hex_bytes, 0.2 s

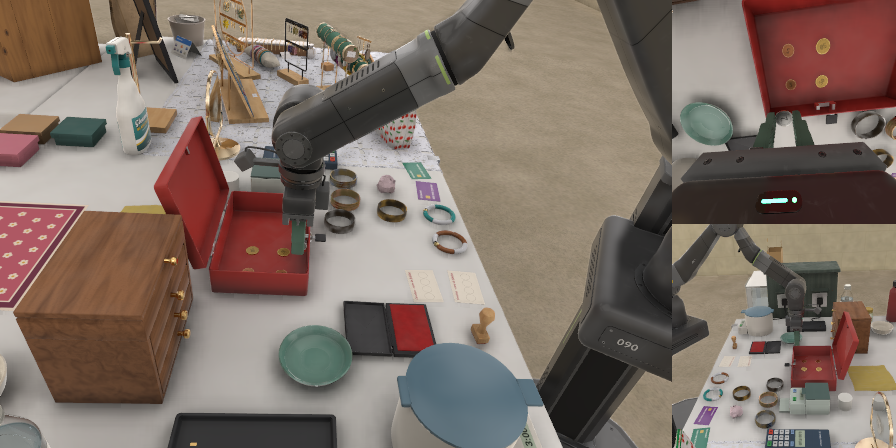R -23 489 614, 0 100 0, 0 0 100, 24. Camera 1347, 5 59 81, 100 -8 0

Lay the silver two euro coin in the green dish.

76C587805800800800FCA
